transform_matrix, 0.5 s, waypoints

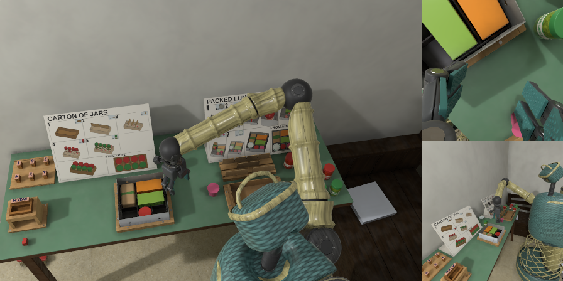R 567 67 891, 4 -6 -100, 42 -91 7, 77. Camera -251 374 2204, 56 -31 -77, -45 -89 3
matrix: 0.908 0.418 0.037 0.567 0.420 -0.906 -0.063 0.067 0.007 0.073 -0.997 0.891; gripper: 0.077

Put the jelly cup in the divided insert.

matrix: 0.986 -0.165 -0.006 0.522 -0.165 -0.986 -0.015 -0.066 -0.004 0.016 -1.000 0.881; gripper: 0.070
